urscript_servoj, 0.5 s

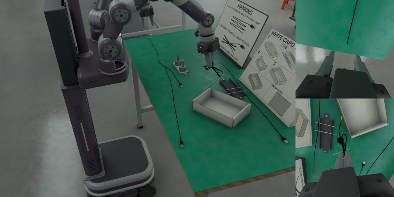R joints 7 24 24 84 -4 40 67, 519 -252 166, 13 -7 -99, -94 -33 -10, 4. L joints 46 39 19 74 0 41 -137, 410 548 107, 7 8 -99, -100 2 -7, 55. Torso joints 691. Base. Camera -40 -1394 838, 17 81 -56, 97 -25 -7
servoj([0.1147, 0.4135, 0.4177, 1.4646, -0.0765, 0.7059, 1.1742]) # right
rq_move(243) # right
servoj([0.7995, 0.6887, 0.3380, 1.2940, -0.0006, 0.7143, -2.3898]) # left
rq_move(106) # left
set_torso([0.691])
set_base([0.000, 0.000, 0.0000])

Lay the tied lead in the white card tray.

servoj([0.4053, 0.5855, 0.3623, 1.2770, -0.0058, 0.6813, 0.6498]) # right
rq_move(249) # right
